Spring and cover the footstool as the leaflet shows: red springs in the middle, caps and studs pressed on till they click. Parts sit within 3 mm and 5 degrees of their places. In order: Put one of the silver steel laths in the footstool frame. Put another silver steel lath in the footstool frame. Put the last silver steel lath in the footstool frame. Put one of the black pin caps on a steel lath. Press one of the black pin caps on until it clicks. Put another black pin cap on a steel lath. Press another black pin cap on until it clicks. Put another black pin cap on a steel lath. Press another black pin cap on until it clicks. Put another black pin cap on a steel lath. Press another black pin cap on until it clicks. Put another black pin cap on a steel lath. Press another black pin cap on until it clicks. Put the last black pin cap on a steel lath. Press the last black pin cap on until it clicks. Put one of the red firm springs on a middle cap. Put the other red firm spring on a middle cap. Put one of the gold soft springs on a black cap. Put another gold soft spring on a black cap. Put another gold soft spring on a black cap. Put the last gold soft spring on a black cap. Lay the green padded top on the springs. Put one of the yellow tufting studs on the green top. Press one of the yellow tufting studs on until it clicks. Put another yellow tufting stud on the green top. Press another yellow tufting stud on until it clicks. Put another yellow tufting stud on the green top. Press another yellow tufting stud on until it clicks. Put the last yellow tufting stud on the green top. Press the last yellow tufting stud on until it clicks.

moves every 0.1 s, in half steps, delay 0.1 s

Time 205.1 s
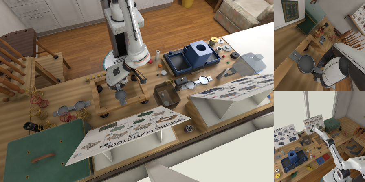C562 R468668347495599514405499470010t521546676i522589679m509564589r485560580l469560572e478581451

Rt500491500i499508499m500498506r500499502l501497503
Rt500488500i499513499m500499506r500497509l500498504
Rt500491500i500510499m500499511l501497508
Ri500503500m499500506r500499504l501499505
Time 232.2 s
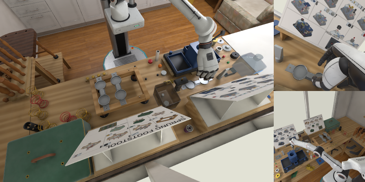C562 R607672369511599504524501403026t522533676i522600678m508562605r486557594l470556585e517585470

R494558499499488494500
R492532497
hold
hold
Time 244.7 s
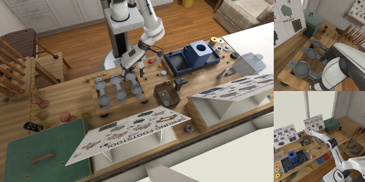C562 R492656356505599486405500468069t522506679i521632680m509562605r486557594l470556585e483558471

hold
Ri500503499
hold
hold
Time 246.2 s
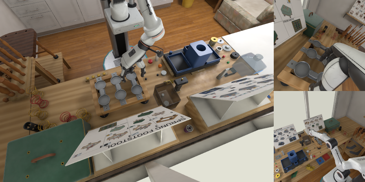C562 R492656356505599486405500468062t521510677i521623678m509562605r486557594l470556585e483558471

Rt500509499i500489494
Rt500508495i500488487
Rt500508489i502488480
Rt501509483i502490485
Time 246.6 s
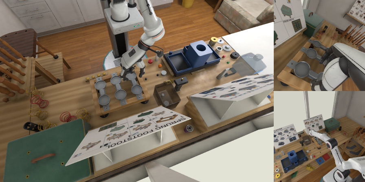C562 R492656356505599486405500468040t522522673i522606668m509562605r486557594l470556585e483558471

Rt500504491i502490493
Rt501505490i501491499
Rt502509494i501495500
Rt502511495i500497500
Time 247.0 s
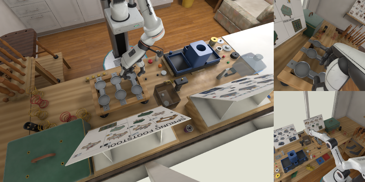C562 R492656356505599486405500468025t523531658i524593657m509562605r486557594l470556585e483558471

Rt501509498
Rt499495501i500498499r500500499
Rt500498499i501496498m500500496r500500496l500500497
Rt501503500i500499500m500500501r499500500l500499500
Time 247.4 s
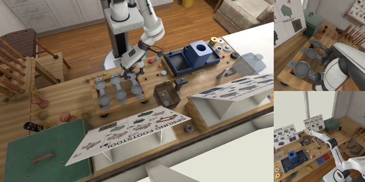C562 R492656356505599486405500468018t524537656i525591656m509562605r486557594l470556584e483558471

R498496502t501504499i500499500m500500501r500500501l500500501
Rt500505499i500498500m500500498r500501498l501501498
Rt500502500i500501500m500500501r500500501l501500500
hold
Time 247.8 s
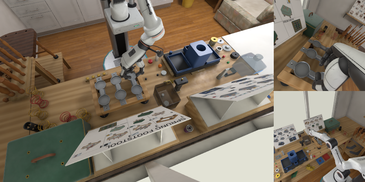C562 R492656356505599486405500468012t524542654i525589656m509562603r486557592l470556583e483558471

Rr500500502
Rl500500501
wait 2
R500500518
R501506550502502500500
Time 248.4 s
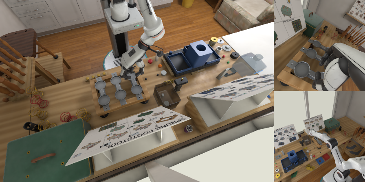C562 R492656357505599486405500468012t524543655i525591656m509561606r486557594l470555585e483558471

R501508578504500502500
R501510594506500501500
R501512600508500501500
R501518602508500503500
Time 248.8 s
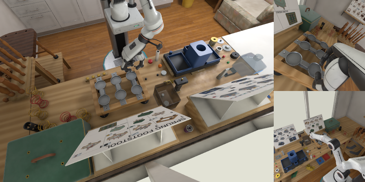C562 R492658371504599488405500469012t524543655i525591656m509562606r486557594l470555585e482551480

R503528598508500503500
R503538592508500503500
R502552586510500503500
R501564574508500501500
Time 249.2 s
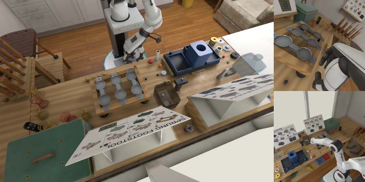C562 R493665393502600492405500468012t524543655i525591656m509562606r486557594l470555585e481545490

R499576558508500501500
R500578540508500501500
R498572526508500501500
R497560514
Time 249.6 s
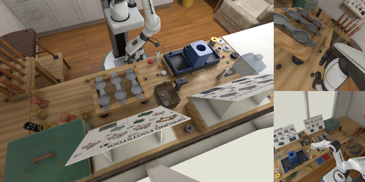C562 R493681406501600497405500468012t524543655i525591656m509561606r486557594l470555585e484547488

R498536504502500500500
R498514502
hold
hold
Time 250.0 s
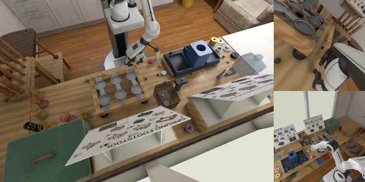C562 R493690408500600500405500468012t524543655i525591656m509561606r486557594l470555585e487551483

hold
R500512502
R502524502
R500526502
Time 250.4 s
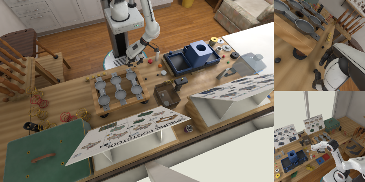C562 R493692408500600500405500468012t524543655i525591656m509561606r486557594l470555585e487551483

R498520502
R498516502
R498512502
hold
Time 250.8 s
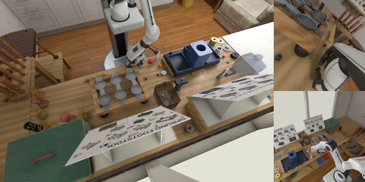C562 R494697408500600500405500468012t524543655i525591656m509561606r486557594l470555585e489553480

hold
hold
R498500500
hold
R500500502
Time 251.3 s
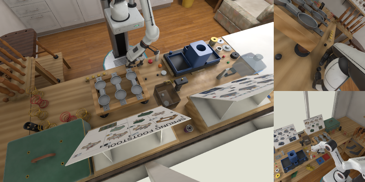C562 R493697408500600500405500468012t524543655i525591656m509561606r486557594l470555585e489554480

hold
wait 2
R498500500
hold
R498500502
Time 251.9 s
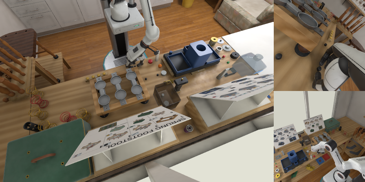C562 R494698408500600500405500468012t524543655i525591656m509561606r486557594l470555585e490554479

R498500502
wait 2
Rt500505500i500496501
hold
Ri500495500
Rt500502500i501495500
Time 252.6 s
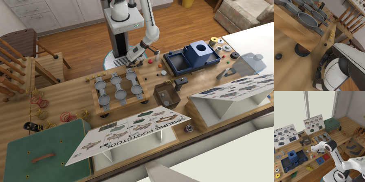C562 R494698408500600500405500468007t524546655i525588657m509561606r486557594l470555585e490554479

Rt500502500i501495500
Rt500503500i501495500
Rt500499500i500499500
Rt500501499i500499499m500500499r500500499l500500499
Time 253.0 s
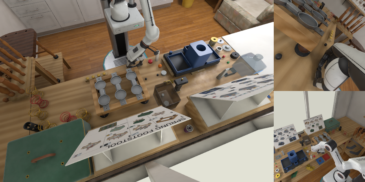C562 R494698408500600500405500468003t524548655i526583657m509561606r486557594l470555585e490554479

Rt500503498i500497498m500500495r500500496l501500496
hold
R498492502t500504499i500497499m500500495r500500496l501501496
R498480502m500500495r500500496l501501496
R496460498500502500500r500500496
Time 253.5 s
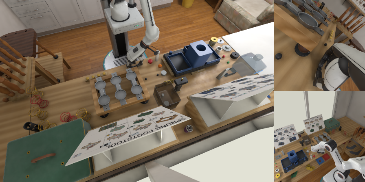C562 R494698408500600500405500468002t524549654i526582656m509562601r486557590l470555581e490554480

R491436493500506500500t501503499i501496499m500500496r500501496l500501497
R480422480500508500500m500500496r500501496l500501497
R463420465500508500500
R445428449502510500500m500501497r499502498l500501498
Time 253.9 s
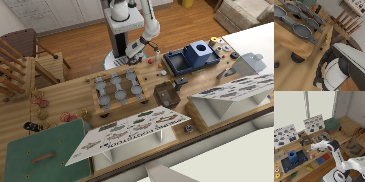C562 R492685406500600499404500472001t525549655i526582657m509562594r486558584l470557576e485549485

R432442436502512500500
R425460431500510500500
R425474429498510500500m500501500r500501499
R423478427498510502500
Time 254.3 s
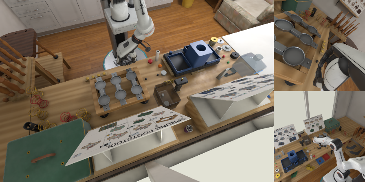C562 R478672393501600501402501479002t525549655i526582657m509563592r486559582l469558574e478548483

R427484432498510502500
R438490441498508502500
R452500456498506502500
R469504473
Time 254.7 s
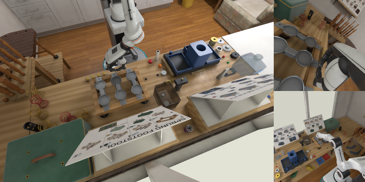C562 R463669378501600501401501486002t525549655i526582657m509564592r486560582l469558574e473553474

R487502489
R498498500498500500500
hold
hold
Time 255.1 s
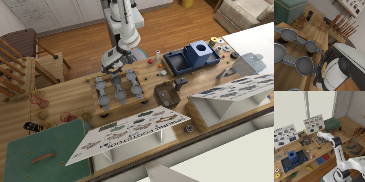C562 R459669374501600500401501488002t525549655i526582657m509564592r486560582l469558574e472555471

R498504500
R498506498
R498508500
R498506502
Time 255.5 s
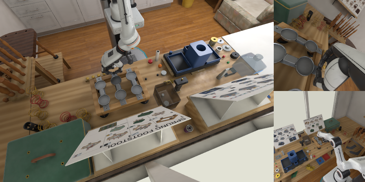C562 R458670374501600500401501488002t525549655i526582657m509564592r486560582l469558574e472555471

R498508502
R500508502
R500504502
hold
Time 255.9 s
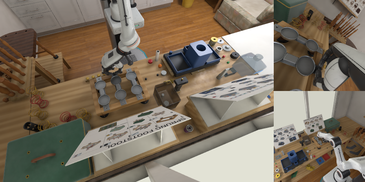C562 R458672374501600500401501488002t525549655i526582657m509564592r486560582l469558574e472556470

hold
Rt500502499i500498499
Rt500500499i500499500
Rt500499500i500501500
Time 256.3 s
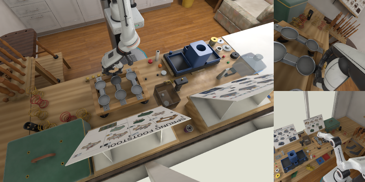C562 R458672374501600500401501488002t525549655i526582657m509564592r486560582l469558574e472556470

Rt500498500i500502500
Rt500498500i500503500
Rt500497500i500503500
Rt500495500i499507500m500499505r500498503l501498503
